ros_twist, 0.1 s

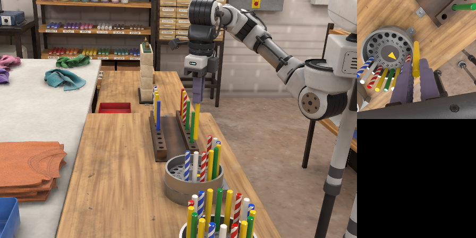R 584 137 230, 0 -2 -100, -20 -98 2, 11. Base. Camera 463 1104 555, 16 -91 -37, -98 -19 4

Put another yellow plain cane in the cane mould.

twist: {linear: {x: -0.073, y: 0.097, z: -0.102}, angular: {x: 0.00, y: 0.00, z: 0.00}}
gripper: {position: 0.000}
cmd_vel: {linear: {x: 0.000, y: 0.000}, angular: {z: 0.00}}
